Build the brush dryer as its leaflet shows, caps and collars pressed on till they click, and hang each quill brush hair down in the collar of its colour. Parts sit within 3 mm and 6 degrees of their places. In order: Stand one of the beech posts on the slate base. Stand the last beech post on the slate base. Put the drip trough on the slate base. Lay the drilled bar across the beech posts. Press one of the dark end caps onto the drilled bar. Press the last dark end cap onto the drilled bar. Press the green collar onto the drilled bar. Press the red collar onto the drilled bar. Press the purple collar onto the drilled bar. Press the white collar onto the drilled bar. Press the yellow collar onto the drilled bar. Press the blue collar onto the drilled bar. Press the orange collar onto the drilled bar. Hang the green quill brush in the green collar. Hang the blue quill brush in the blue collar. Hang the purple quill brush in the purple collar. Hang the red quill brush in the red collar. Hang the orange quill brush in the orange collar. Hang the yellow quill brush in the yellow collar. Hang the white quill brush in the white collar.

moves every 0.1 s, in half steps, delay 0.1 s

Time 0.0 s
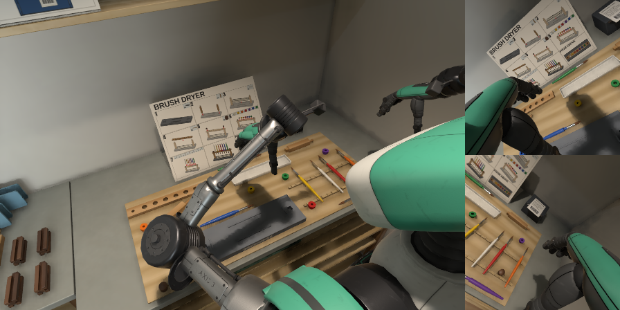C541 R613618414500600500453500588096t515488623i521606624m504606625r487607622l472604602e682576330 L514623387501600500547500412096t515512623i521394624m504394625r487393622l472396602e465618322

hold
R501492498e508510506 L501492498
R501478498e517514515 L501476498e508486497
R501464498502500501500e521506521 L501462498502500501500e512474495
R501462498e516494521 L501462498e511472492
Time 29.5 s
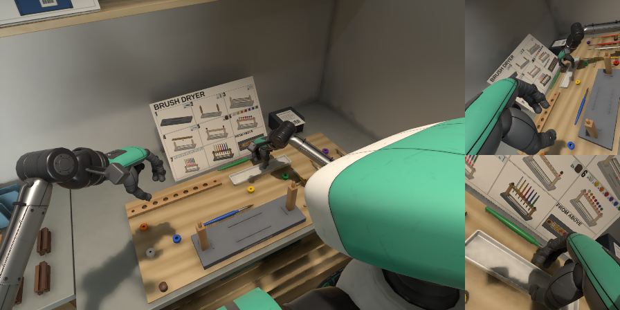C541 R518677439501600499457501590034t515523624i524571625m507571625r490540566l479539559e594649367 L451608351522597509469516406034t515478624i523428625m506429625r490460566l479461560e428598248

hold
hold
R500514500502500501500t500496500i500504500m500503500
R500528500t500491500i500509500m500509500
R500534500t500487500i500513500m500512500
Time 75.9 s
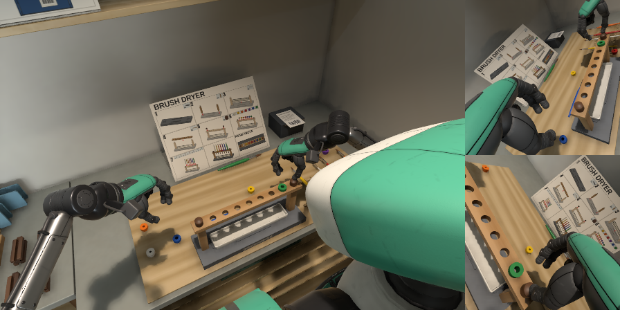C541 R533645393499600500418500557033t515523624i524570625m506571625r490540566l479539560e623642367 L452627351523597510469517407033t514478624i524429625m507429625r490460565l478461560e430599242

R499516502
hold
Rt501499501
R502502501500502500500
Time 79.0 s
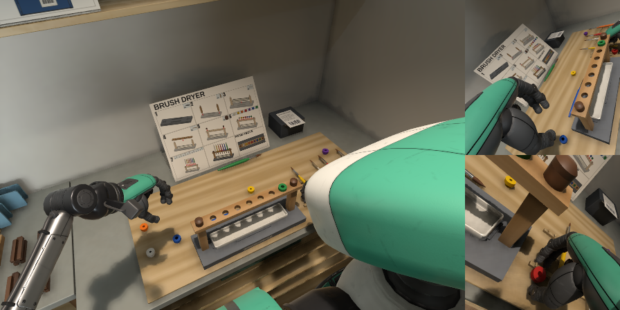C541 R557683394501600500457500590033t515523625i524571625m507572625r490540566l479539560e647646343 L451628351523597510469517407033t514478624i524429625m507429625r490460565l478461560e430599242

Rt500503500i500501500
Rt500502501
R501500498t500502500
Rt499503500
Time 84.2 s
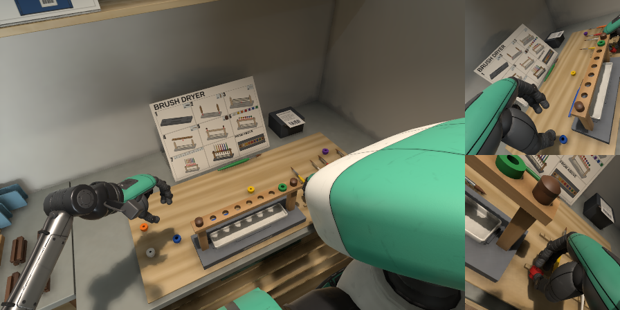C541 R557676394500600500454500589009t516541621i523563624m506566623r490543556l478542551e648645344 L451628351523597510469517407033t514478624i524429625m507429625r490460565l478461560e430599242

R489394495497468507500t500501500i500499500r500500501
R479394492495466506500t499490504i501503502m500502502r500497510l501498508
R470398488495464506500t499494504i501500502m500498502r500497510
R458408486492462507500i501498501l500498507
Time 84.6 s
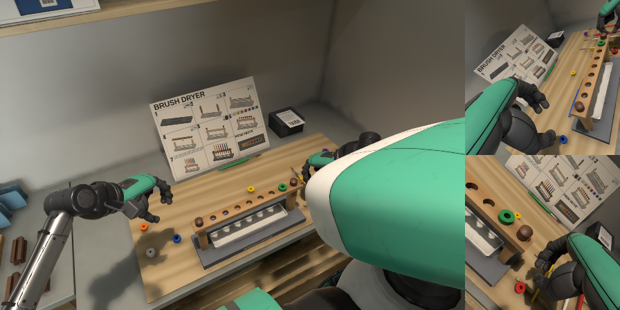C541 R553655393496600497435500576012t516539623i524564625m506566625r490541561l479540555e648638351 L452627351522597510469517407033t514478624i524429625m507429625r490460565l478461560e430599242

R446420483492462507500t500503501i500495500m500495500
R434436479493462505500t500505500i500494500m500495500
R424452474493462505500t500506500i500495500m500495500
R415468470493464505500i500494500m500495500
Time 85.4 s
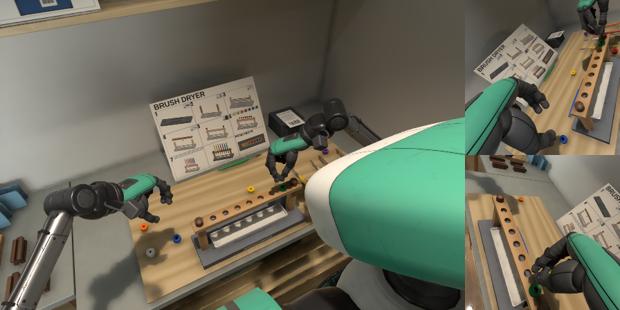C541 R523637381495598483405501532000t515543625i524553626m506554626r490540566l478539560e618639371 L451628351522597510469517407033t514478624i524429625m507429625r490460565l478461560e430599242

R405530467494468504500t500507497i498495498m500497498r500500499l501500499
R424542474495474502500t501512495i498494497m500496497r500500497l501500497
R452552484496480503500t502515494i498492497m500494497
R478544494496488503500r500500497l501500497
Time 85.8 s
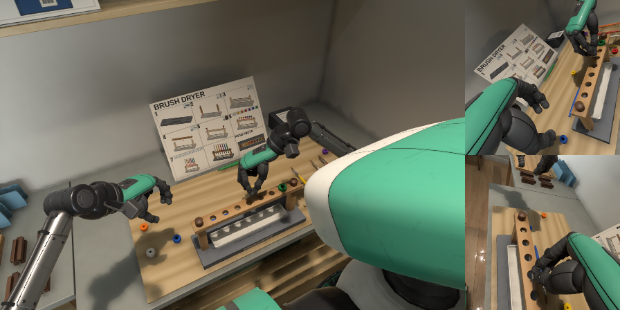C541 R505643375498597477401501511000t515545624i524551625m506553624r490540564l479539558e601641373 L451628351523597510469517407033t514478624i524429625m507429625r490460565l478461560e430599242

R496524500r500500497l501501497
R500506500
Rr500500497l500500498
Rr500501497l500500498
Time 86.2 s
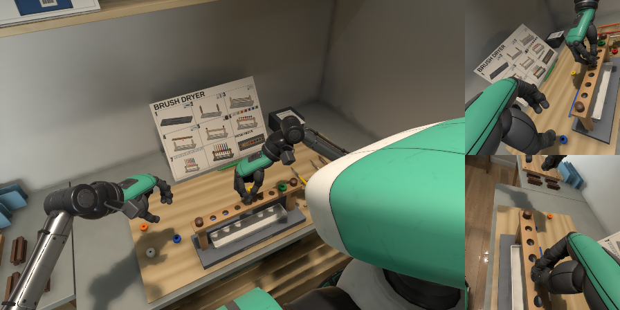C541 R504648374498597476400500507000t515545624i524550625m507552624r490540561l479540555e600643371 L452628351523597510469517407033t514478624i524429625m507429625r490460565l478461560e430599242

R504482500502498501500t502510496i498495498m499497498r500500498
R513452504503494499500t501497499i500507500m500506500r500500502l500500502
R535434510504488500500t501483501i501517501m500512501r500501505l500500505
R563434517506482501500t500479501i500518500m500517501r500500506
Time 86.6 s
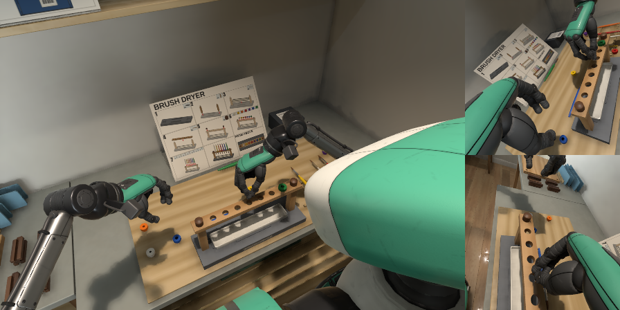C541 R505642375499597477400500505000t515544623i524554625m506555624r490540560l479539554e600642373 L451628351523597510469517407033t514478624i524429625m507429625r490460565l478461560e430599242

R588448525506476501500t500481501i500514500m500514501l500500503
R601464529507474499500i499507499l500500502
R608480530507472499500r500500501
R610492531509472500500t500498500
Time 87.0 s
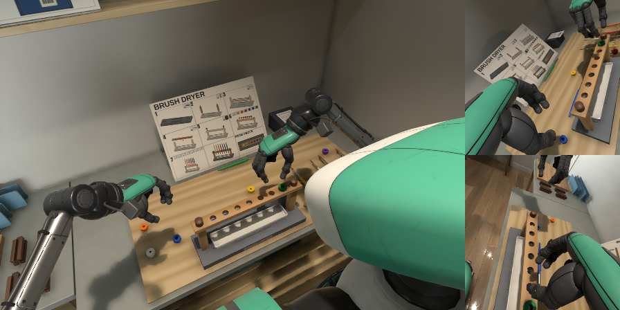C541 R523633380501599483401499488033t515523624i524571625m506571625r490540565l479539559e608637375 L451628351523597510469517407033t514478624i524429625m507429625r490460565l478461560e430599242

R610502531509470500500e584482487
R610512531509470500500e587478482
R605526531506470501500
R599544530506468501500
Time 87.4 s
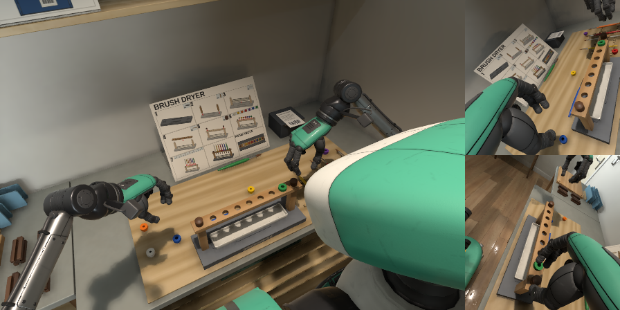C541 R545633387503599490405500468035t515522624i523571625m506572625r490540566l479539559e624634372 L451628351523597510469517407033t514478624i524429625m507429625r490460565l478461560e430600242

R584566527508470502500e574486462
R567586523507472503500e567486461
R546600515507472503500
R526610510505474503500
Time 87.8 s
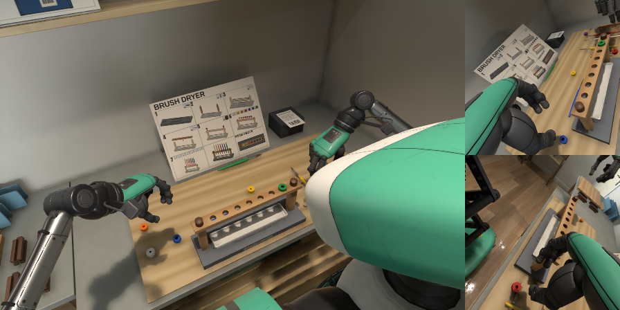C541 R561648392502600496414500449035t515522624i523571625m506572625r490540566l479539559e639632365 L451627351523597510469517407033t514478624i524429625m507429625r490460565l478461560e430599242

R505606507505478503500
R487598505505480503500
R475582501505486503500
R466568501
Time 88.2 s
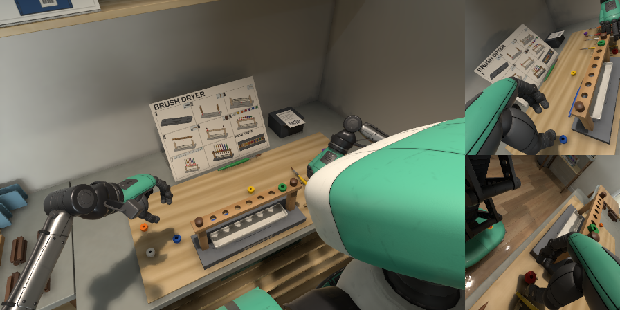C541 R561669394500600499423500436035t515522624i523571625m506572625r490540566l479539559e640637361 L451628351523597510469517407033t514478624i524429625m507429625r490460565l478461560e430599242

R470544501502498501500
R484520501
hold
hold
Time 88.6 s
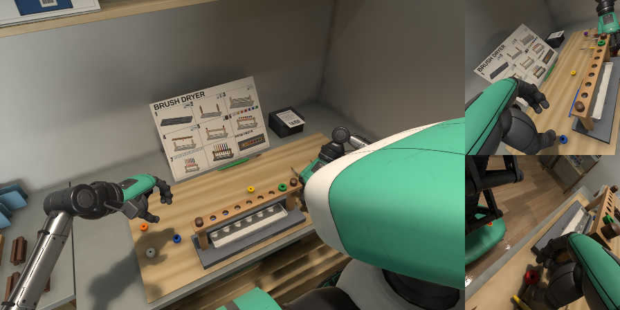C541 R557677394500600500424500435035t515522624i523571625m506572625r490540566l479539559e636641361 L451628351523597510469517407033t514478624i524429625m507429625r490460565l478461560e430599242

hold
hold
R500514500
R497528501499500497500
R498532499
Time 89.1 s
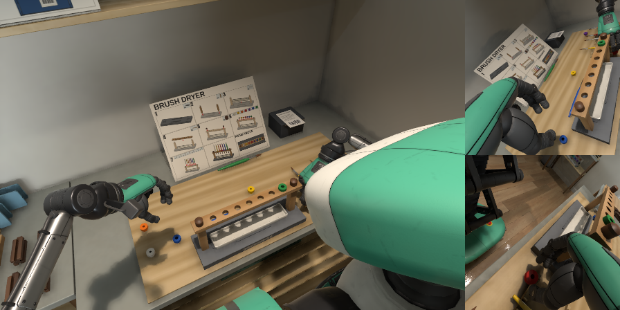C541 R557678394500600500424500435035t515522624i523571625m506572625r490540566l479539559e636641360 L451628351523597510469517407033t514478624i524429625m507429625r490460565l478461560e430599242

R500526500
hold
R500506500
hold
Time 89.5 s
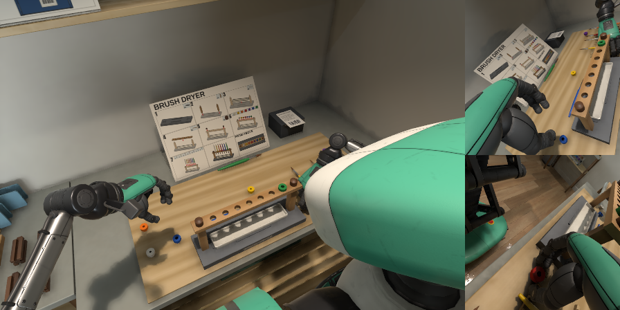C541 R557683394501600500424501435035t515522624i523571625m506572625r490540566l479539559e635643360 L451628351523597510469517407033t514478624i524429625m507429625r490460565l478461560e430599242

hold
R500504500
R500506500
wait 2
Rt500504500i500496500m500495500
hold
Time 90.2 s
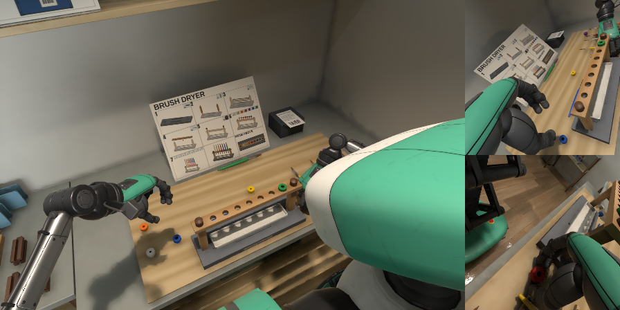C541 R557683394501600501424501435035t515522624i523571625m506572625r490540566l479539559e635643360 L451628351523597510469517407033t514478624i524429625m507429625r490460565l478461560e430599242

Ri500496500m500495500
Rt500505500i500496500m500495500
Ri500496500m500495500
Ri500496500m500495500
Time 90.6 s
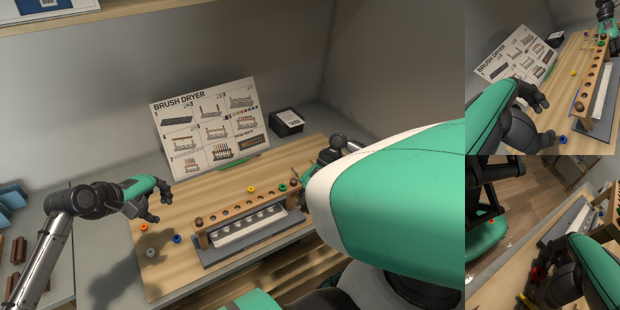C541 R557683394501600501424502435028t515523625i524566625m506565625r490540566l479539559e635643360 L452628351523597510469517407033t514478624i524429625m507429625r490460565l478461560e430599242

Rt500506500i500496500m500495500
Ri500496500m500499500
R501496498t500508499i500501500m500500499
R501478498499500502500t500509499i500501500
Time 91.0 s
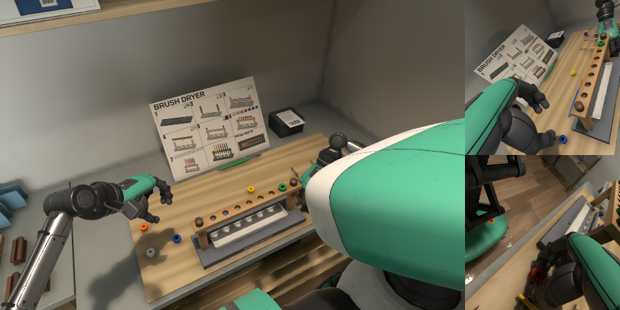C541 R557683394501600501424502435024t515523625i524562626m506562626r490540566l479539559e635643360 L451628351523597510469517407033t514478624i524429625m507429625r490460565l478461560e430599242

R500446500501504503500t500504500
R498412499503508504500t500505499i500496499m500495499
R497390496505512504500t500509497i499492498m500492497r500500497l500500498
R495384496505516504500t501514496i499491498m499491497l501500497
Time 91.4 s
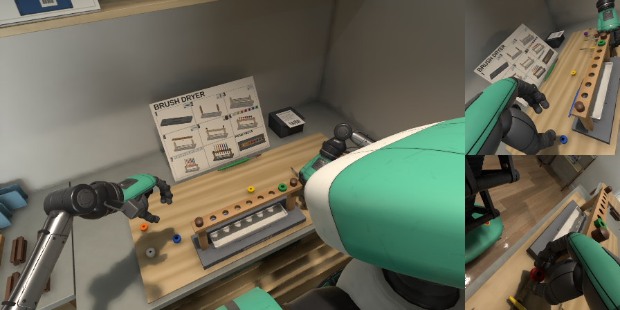C541 R556670394500600502422501438019t515529625i524563625m507562625r490540565l479539559e636640361 L451628351523597510469517407033t514478624i524429625m507429625r490460565l478461560e430600242

R490384493506518505500t501514496i499493498
R482386491506518505500t501515496r500500497l501501498
R469396485506518505500l500500498
R454414480506518505500r500500497l500500498
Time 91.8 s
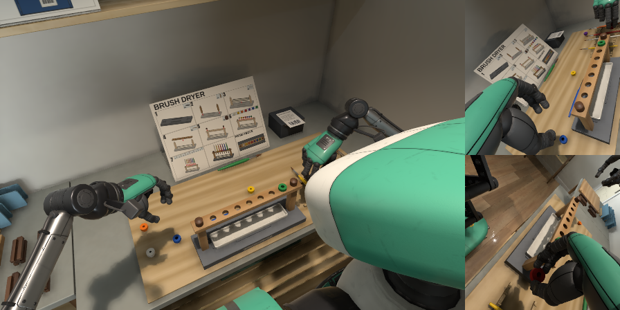C541 R554646393496600507414501448017t515529624i524561625m506561625r491540562l479540556e637635364 L451628351523597510469517407033t514478624i524429625m507429625r490460565l478461560e430599242

R435444473507518503500r500500497l500500498
R414474467507518503500
R397494459507520503500r499501498l500501498
R392500457509520504500
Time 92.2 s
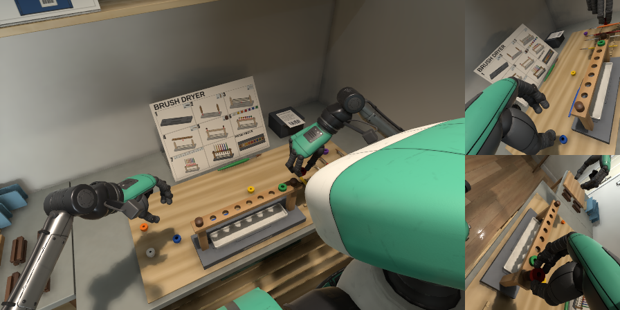C541 R539637387496599513408501460017t515529624i524561625m506561625r491540559l479540553e629633370 L452628351522597510469517407033t514478624i524429625m507429625r490460565l478461560e430599242

R390500456509520504500
R390500456509518504500r500501498l500501498
R396510459509516504500
R406526464507514503500
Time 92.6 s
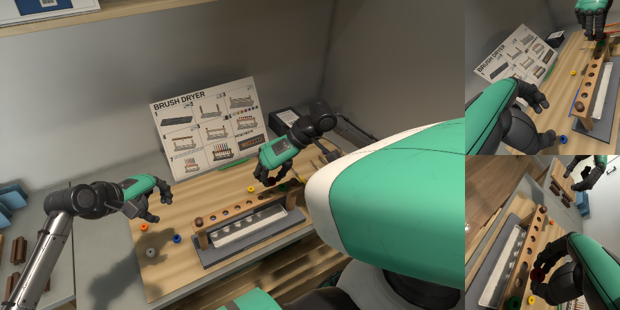C541 R517637378496598519404501473017t515529624i524561625m506561625r490541557l478541551e612635375 L451628351522597510469517407033t514478624i524429625m507429625r490460565l478461560e430599242

R429544472505512503500r500502499
R460558483505510503500
R484552492
R496530498501504503500
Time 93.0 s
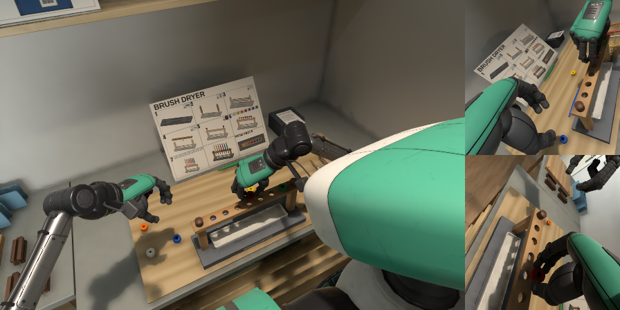C541 R504646373497597523402501481017t515529624i524561625m506561625r490543555l478542551e601638375 L451628351523597510469517407033t514478624i524429625m507429625r490460565l478461560e430599242

hold
hold
hold
R500502500
R498506499
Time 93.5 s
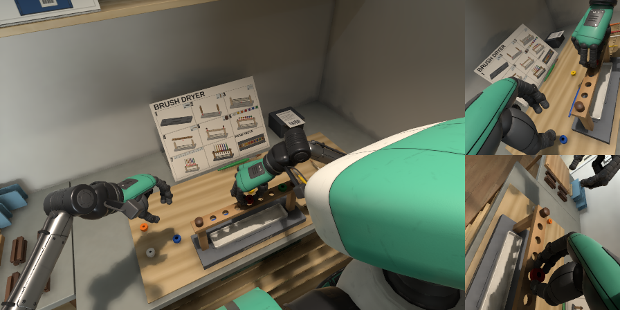C541 R504648373496597523402500482017t515529624i524561625m506561625r490543555l478542551e602640374 L451628351523597510469517407033t514478624i524429625m507429625r490460565l478461560e430599242

R499506497503500499500
R500502496
R500500496498500499500
R502502496492500498500
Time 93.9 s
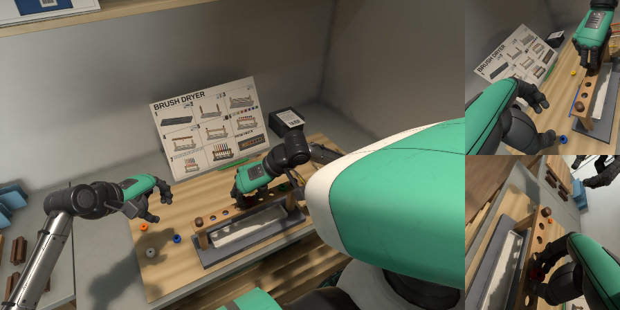C541 R504649373496597524402501482017t515529624i524561625m506561625r490543555l478542551e602640373 L451628351523597510469517407033t514478624i524429625m507429625r490460565l478461560e430599242

R501502503481500498500
R500500509473500496500
R498500514470500494500
R497500512473500496500
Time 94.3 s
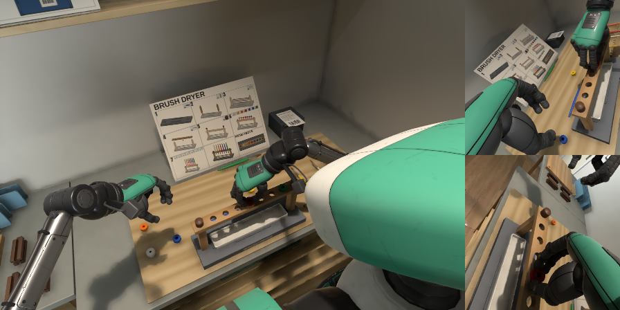C541 R504649373498599513402500482017t515529624i524561625m506561625r490543555l478542551e601641373 L451628351523597510469517407033t514478624i524429625m507429625r490460565l478461560e430599242

R497498505483500498500
hold
hold
R502500501
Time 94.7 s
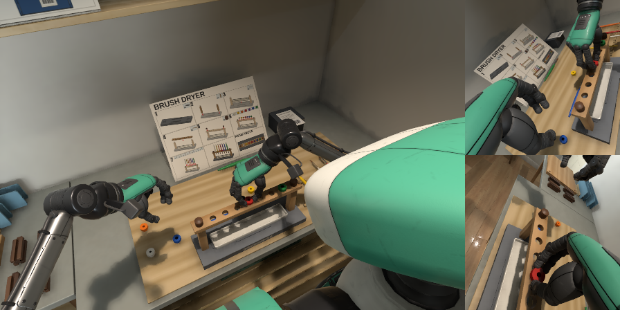C541 R503649374500600500402500482017t515529624i524561625m506561625r490543555l478542551e599641373 L451628351523597510469517407033t514478624i524429625m507429625r490460565l478461560e430599242

Rt500511497i499495499m500495498
Rt500504499i500498499m500498499
R500498500t500499500i500501500m500501500
Rt500499500m500501500
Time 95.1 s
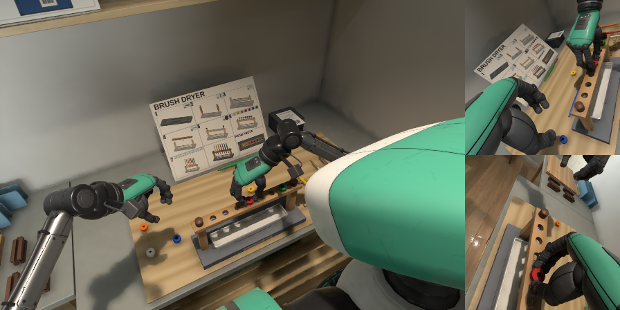C541 R503649374500600500402500482018t515529624i524561625m506562625r490543555l478542551e600641373 L451628351523597510469517407033t514478624i524429625m507429625r490460565l478461560e430599242

Rt500498500i500502500m500502500
Rt500498500i500503500m500502500
Rt500495500i500507500m500507500r500499501l500499501
Ri500507500m500507500r500499502
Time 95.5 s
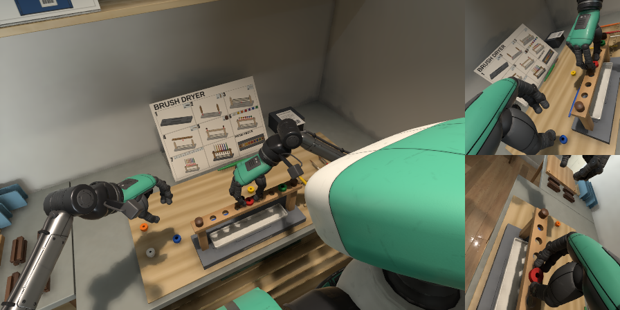C541 R503649374500600500402500482023t515526625i524564625m506564625r490543555l478542551e600641373 L451628351523597510469517407033t514478624i524429625m507429625r490460565l478461560e430599242

Rt500497500r500499505l500499504
Rr500497505l501499504
Rm501501500r500498506l501499506
R500500500r500500504
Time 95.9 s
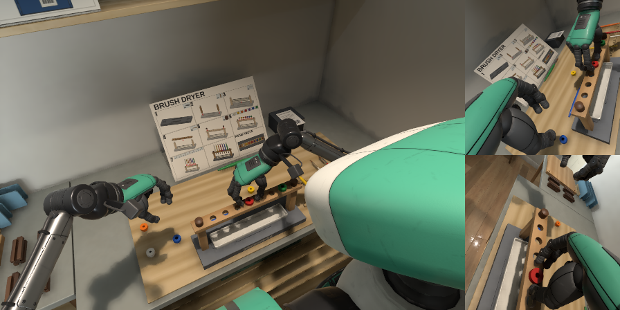C541 R503649374500600500402500482033t515523625i524570625m506571625r490540561l478540555e600641373 L451628351523597510469517407033t514478624i524429625m507429625r490460565l478461560e430599242

R498498499r500501503l500499504
R494488499r500500502l500500502
R488480497r500500502l500500501
R476484495
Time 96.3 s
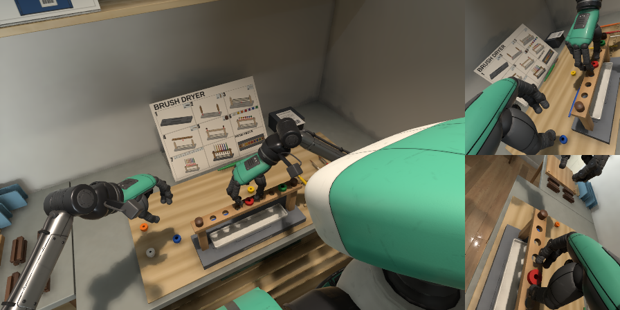C541 R503648374500600500402500482034t515522625i524570625m507571625r490540565l478539559e599640374 L451628351523597510469517407033t514478624i524429625m507429625r490460565l478461560e430599242

R466496492r500500501
R474510494
R490518497
R500518500
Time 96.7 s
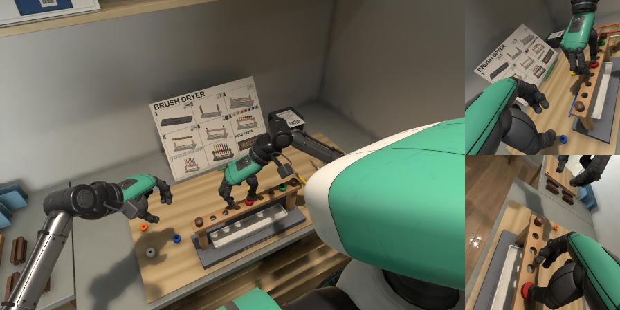C541 R497648373500600500402500482034t515522625i524570625m507571625r490540566l478539559e594639374 L451628351523597510469517407033t514478624i524429625m507429625r490460565l478461560e430599242

R503516499
Rt501500500
hold
hold
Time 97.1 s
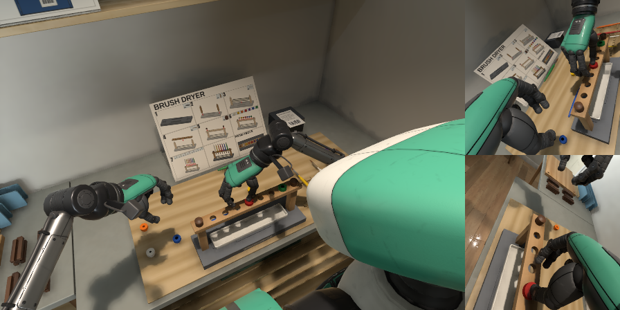C541 R498648373500600501402500482032t513523624i524570625m507571625r490540566l478539559e594640374 L452627351522597510469517407033t514478624i524429625m507429625r490460565l478461560e430599242

R503490504
R509470509498502499500t503499501
R528464529499504502500t502499501
R550478548500506500500t500500501
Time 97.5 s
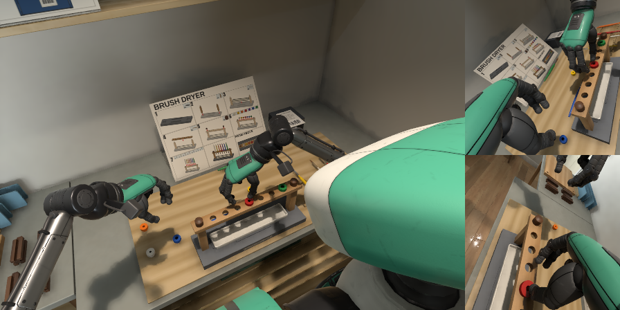C541 R498645374501600500401501483033t516523625i524570625m507571625r490540566l478539559e593639374 L451628351523597510469517407033t514478624i524429625m507429625r490460565l478461560e430600242

R570496567500508500500t499500500
R577508575500510500500
R580516578500512500500
R580520578500514500500
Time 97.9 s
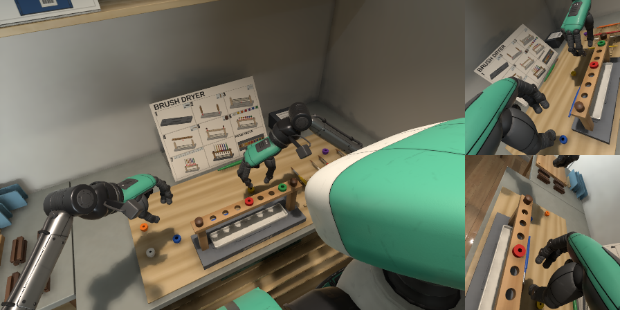C541 R513645388500600500401500489033t515522625i524570625m507571625r490540566l478539559e604637375 L452627351523597510469517407033t514478624i524429625m507429625r490460565l478461560e430599242

R580520578500514500500
R580520578500514500500
R580522578501514498500
R578526578501514498500
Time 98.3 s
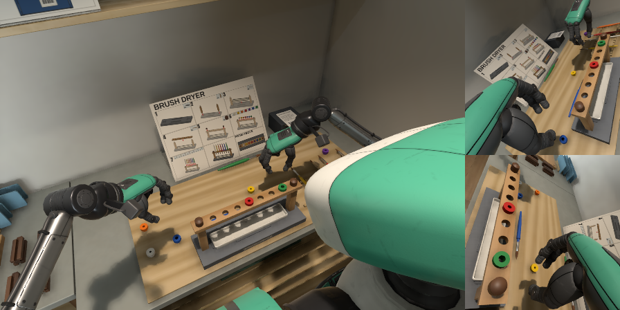C541 R529649404500600500400500499034t515522625i524570625m507571625r490540566l478539559e618637373 L451628351523597510469517407033t514478624i524429625m507429625r490460565l478461560e430599242

R578526578500514500500
R578526578500516500500
R578526578500516500500
R580526578501514498500
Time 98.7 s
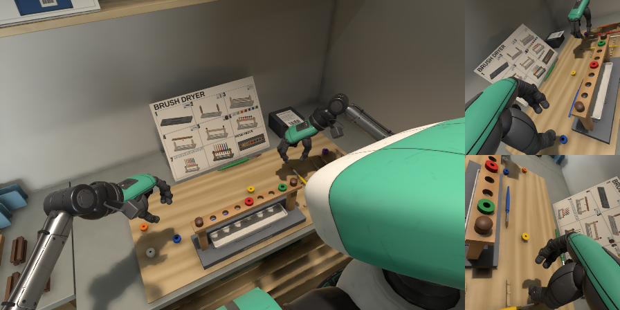C541 R545654420500600500400500510034t515522625i524570625m507571625r490540566l478539559e627636370 L451628351523597510469517407033t514478624i524429625m507429625r490460565l478461560e430599242

R578526578501514498500
R578528578500514500500
R578530578500514500500
R578530578501514498500
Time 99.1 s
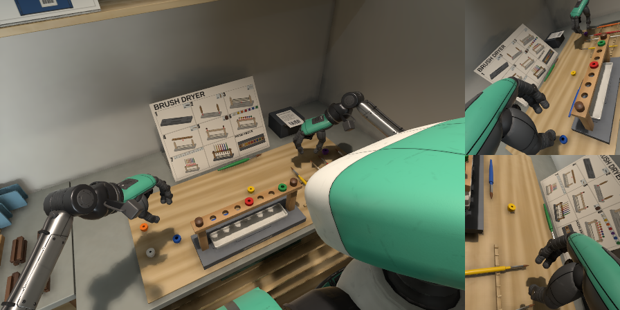C541 R561660436500600499402500519034t515522625i524570625m507571625r490540566l478539559e631634369 L451628351523597510469517407033t514478624i524429625m507429625r490460565l478461560e430599242

R576532577503514499500
R575536574503512499500
R573540573503510499500
R565544567501510498500
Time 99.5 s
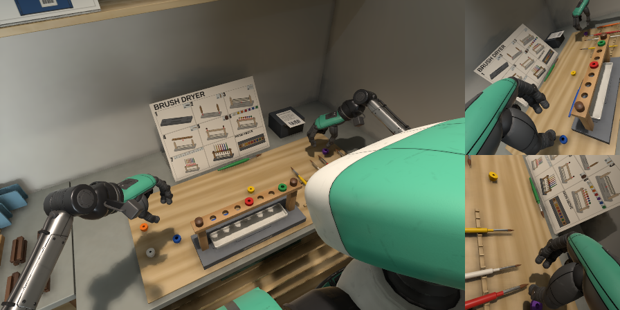C541 R577667452500600500404500528034t515522625i524570625m507571625r490540566l478539559e629632371 L451628351523597510469517407033t514478624i524429625m507429625r490460565l478461560e430599242

R546548547501508498500
R524546525
R508530511503502499500
hold
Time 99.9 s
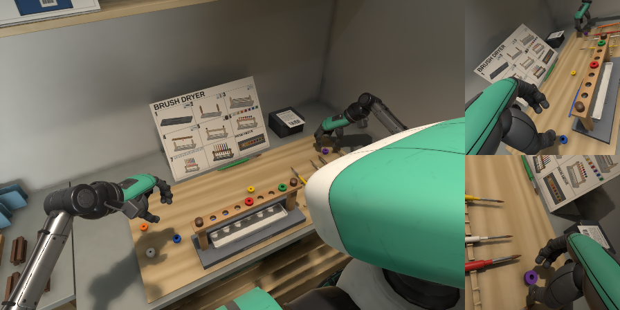C541 R585677460501600499405501532034t515522625i524570625m507571625r490540566l478539559e624630374 L451628351523597510469517407033t514478624i524429625m507429625r490460565l478461560e430599242

hold
R498498499500500500500
R500500500
hold
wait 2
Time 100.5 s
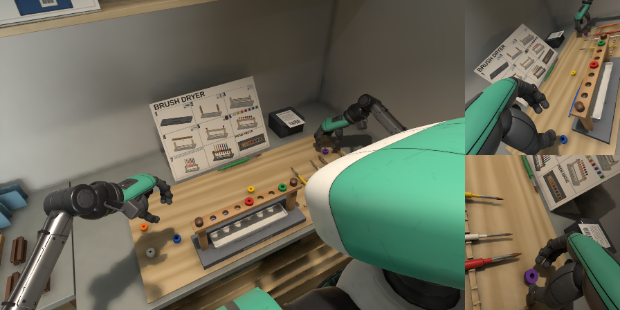C541 R585677461501600500405501532034t515522625i524570625m507571625r490540566l478539559e623631374 L451628351523597510469517407033t514478624i524429625m507429625r490460565l478461560e430599242

hold
R500498500
hold
R500498500
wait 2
R499514497t500499500i499502501m500501500
R499526497
R499532497i500501500
R500526500
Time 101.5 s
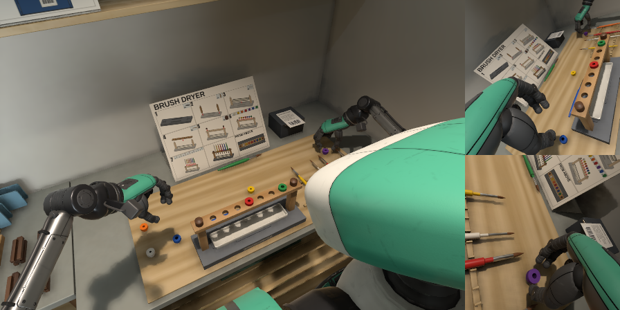C541 R585680460501600500405501532035t515522625i524572626m507572625r490540566l478539559e623631374 L451628351523597510469517407033t514478624i524429625m507429625r490460565l478461560e430599242

R501516498
hold
R500500500
hold
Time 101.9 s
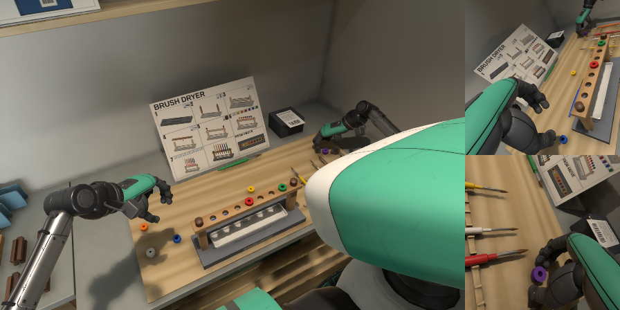C541 R585684460501600500405501532036t515522625i524572625m507572625r490540566l478539559e622632374 L451628351523597510469517407033t514478624i524429625m507429625r490460565l478461560e430599242

hold
Rt500504500i500497500m500497500
Rt500506500i500495500m500495500
Rt500506500i500495500m500495500
Rt500506500i500495500m500495500
